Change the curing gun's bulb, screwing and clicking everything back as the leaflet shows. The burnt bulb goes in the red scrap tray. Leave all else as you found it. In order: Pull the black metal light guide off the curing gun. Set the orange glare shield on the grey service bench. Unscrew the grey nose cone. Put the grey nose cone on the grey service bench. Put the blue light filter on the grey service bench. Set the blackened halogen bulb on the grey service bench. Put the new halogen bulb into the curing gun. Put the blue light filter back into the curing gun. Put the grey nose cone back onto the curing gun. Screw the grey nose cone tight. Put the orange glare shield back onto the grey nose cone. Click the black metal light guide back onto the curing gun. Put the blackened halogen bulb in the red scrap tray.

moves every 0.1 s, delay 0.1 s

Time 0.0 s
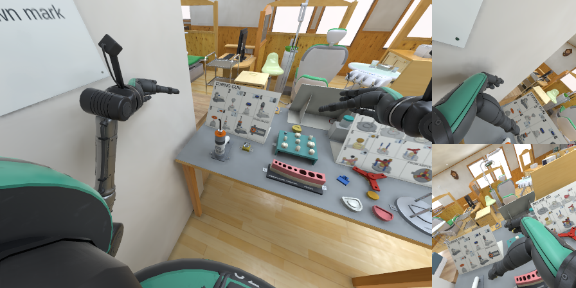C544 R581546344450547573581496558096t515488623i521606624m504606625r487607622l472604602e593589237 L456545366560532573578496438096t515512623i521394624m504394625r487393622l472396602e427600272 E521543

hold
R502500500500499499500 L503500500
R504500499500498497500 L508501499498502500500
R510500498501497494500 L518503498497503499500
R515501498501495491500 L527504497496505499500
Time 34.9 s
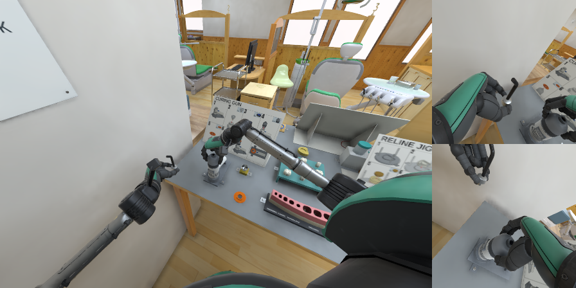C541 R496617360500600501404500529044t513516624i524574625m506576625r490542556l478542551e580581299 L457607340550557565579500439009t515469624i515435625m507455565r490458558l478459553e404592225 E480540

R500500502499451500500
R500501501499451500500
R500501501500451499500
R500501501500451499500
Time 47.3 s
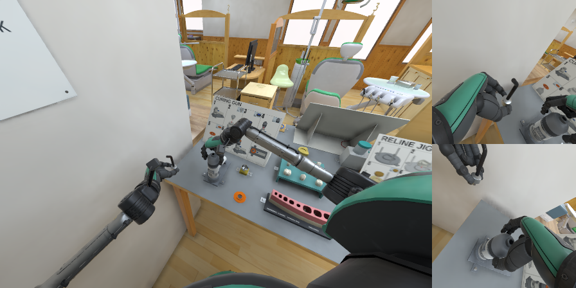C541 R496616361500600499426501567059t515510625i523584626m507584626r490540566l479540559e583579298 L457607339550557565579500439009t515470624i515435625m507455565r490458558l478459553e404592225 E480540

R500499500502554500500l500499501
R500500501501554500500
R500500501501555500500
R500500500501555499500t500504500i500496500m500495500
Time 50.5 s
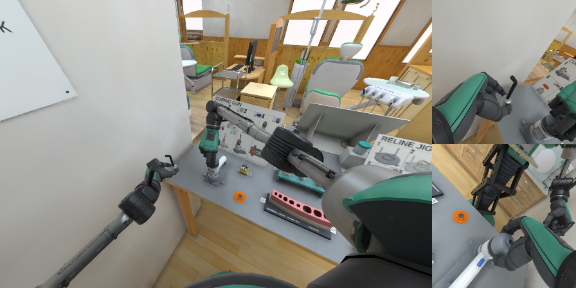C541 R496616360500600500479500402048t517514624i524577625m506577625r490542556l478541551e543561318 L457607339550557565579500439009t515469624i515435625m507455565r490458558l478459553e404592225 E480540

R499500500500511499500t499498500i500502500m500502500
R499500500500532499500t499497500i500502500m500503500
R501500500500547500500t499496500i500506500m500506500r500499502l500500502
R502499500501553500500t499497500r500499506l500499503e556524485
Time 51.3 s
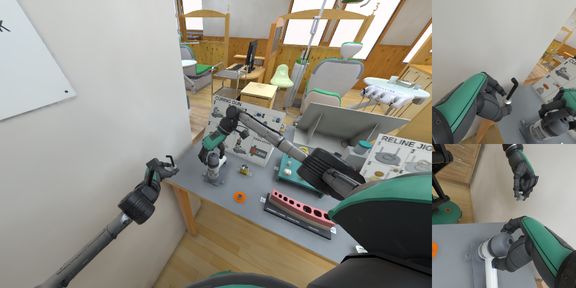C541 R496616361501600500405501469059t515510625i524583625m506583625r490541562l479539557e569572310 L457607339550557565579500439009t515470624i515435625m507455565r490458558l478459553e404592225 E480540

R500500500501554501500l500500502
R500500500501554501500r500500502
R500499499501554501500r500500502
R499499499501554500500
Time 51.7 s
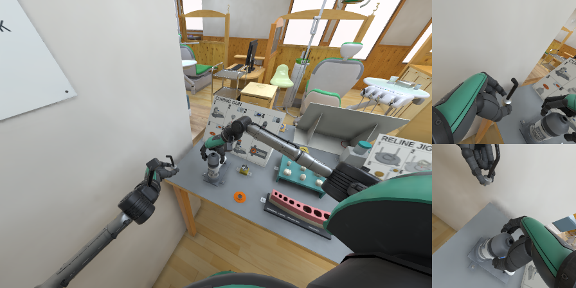C541 R496616361501600499410501544059t515510625i524583625m506583625r490541564l478539559e583576301 L457607339550557565579500439009t515470624i515435625m507455565r490458558l478459553e404592225 E480540

R499499500501554500500l500500501
R499499501502554500500
R500499501502554500500
R501500500501554499500
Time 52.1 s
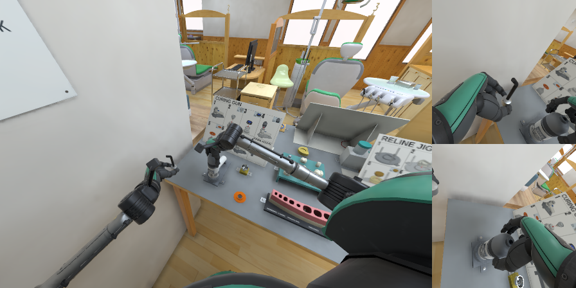C541 R496616361500600499474500597059t515510625i524583625m506583625r490541565l478539560e577584297 L457607339550557565579500439009t515470624i515435625m507455565r490458558l478459553e404592225 E480540

R501500500500555499500t500505500i500495500m500495500
R500500500500555499500
R499500499501543499500i500495500m500495500
R499499499501522498500t500504500i500495500m500495500
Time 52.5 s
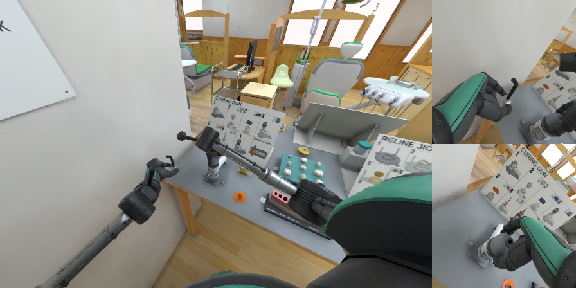C541 R496616361499600500544501590050t515514625i524579625m506579625r490541566l478539560e559590297 L457607339550557565579500439009t515470624i515435625m507455565r490458558l478459553e404592225 E480540

R501500499500507498500t500499500i500495500m500495500
R501500500t500501500i500499500m500499500
Rt500507499i499498500m500497499r500500499l501500499
Rt501515498i499495499m500495498r500500497l501500497
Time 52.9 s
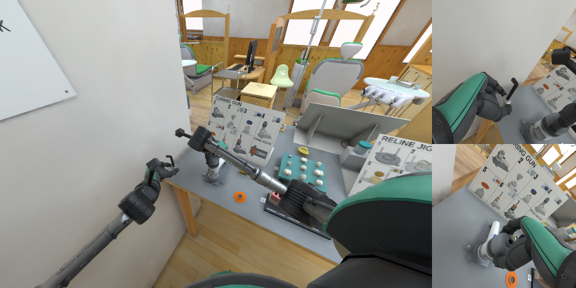C541 R496616360501600500549500587048t515514625i524577626m506577626r490541565l478539560e556589297 L457607339550557565579500439009t515470624i515435625m507455565r490458558l478459553e404592225 E480540

R500499499500488500500t501519497i499492499m500493498e514497501
R500499500500468500500t501517497r500500497
R500499500499452500500t501518497i499490498m500491498r500500497l501500498
R500499500499447500500l501500498
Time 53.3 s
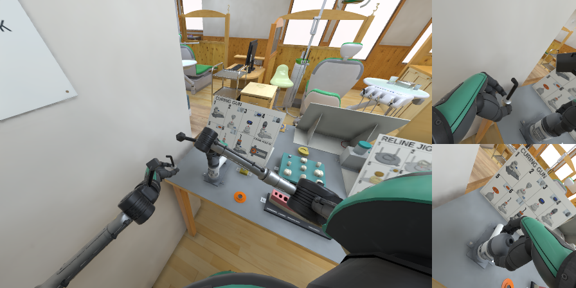C541 R496616361501600500523500597045t515516624i524577625m506576625r491540562l479539557e562589298 L457607339550557565579500439009t515470624i515435625m507455565r490458558l478459553e404592225 E480540

R499499500499446500500r499500497l500500498e545481499
R499500499499446501500m500491498r499500497l500500498
R499500499499445501500
R499500499499446501500r500501497l500501498
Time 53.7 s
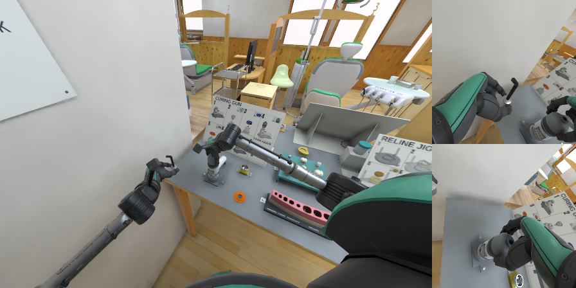C541 R496616361502600499441501581045t515516624i524576625m506576625r490540559l479539554e582580298 L457607339550557565579500439009t515470624i515435625m507455565r490458558l478459553e404592225 E480540

R499500499499446501500
R500500499499446501500
R500500500499446501500i499491499r500501499l500501498
R499500500499446500500
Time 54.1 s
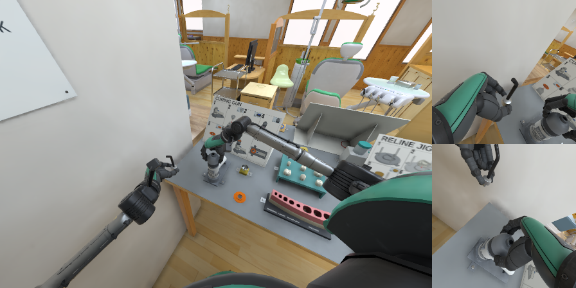C541 R496616361501600500402501518045t515516624i524576625m506576625r490541557l478541552e581574303 L457607339550557565579500439009t515470624i515435625m507455565r490458558l478459553e404592225 E480540

R499500500499446500500
R499500500499446500500t500518497r500502499
R499500499499446500500
R499500499500446500500
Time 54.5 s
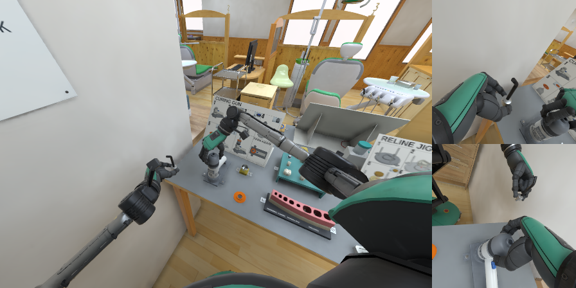C541 R496616361500600500412500453045t516516624i524576625m506575625r490543556l478541551e570571310 L457607339550557565579500439009t515470624i515435625m507455565r490458558l478459553e404592225 E480540

R499500500500446499500
R499500500500446499500
R499500500499457499500t499509499i500495499m500496499
R499500500500477499500t499500500i500499500m500499500
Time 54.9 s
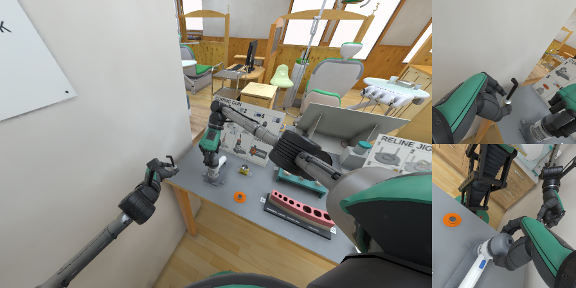C541 R496616360499600499473499404045t517516624i524576625m506575625r490543556l478541551e545561318 L457607339550557565579500439009t515470624i515435625m507455565r490458558l479459553e404592225 E480540

Rt499499500i500501500m500501500
Rt499499500i499502500m500502500
R500500500500511499500t499498500i499502500m500503500
R500500500500532499500t499498500i500503500m500503500
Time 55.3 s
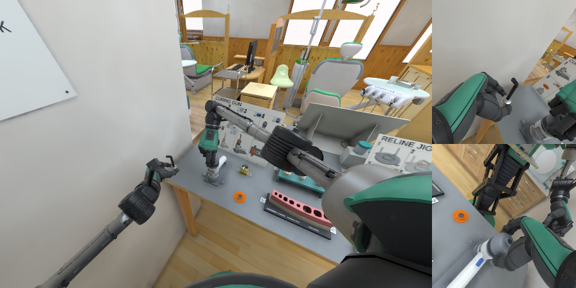C541 R495616360500600500474500403050t516513625i524578625m506577625r490543556l478541551e544561318 L457607339550557565579500439009t515470624i515435625m507455565r490458558l478459553e404592225 E480540

R501500500500548500500t499495500i500505500m500506500r500498504l500500502
R502500500501553500500t499497500l500499503e556523485
R502499500501554500500r500498507l501498506
R501499499500554501500r500500504l500499504
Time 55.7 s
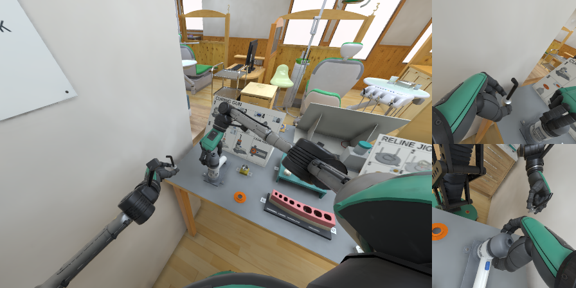C541 R495616360501600500418501443058t515509625i524583625m506583625r490541560l478540554e564569313 L457607339550557565579500439009t515470624i515435625m507455565r490458558l478459553e404592225 E480540

R500500499500554501500t500501500r500500504
R500500500501554501500l500500502
R500499500501555501500r500500502
R501499499501554501500r500500502
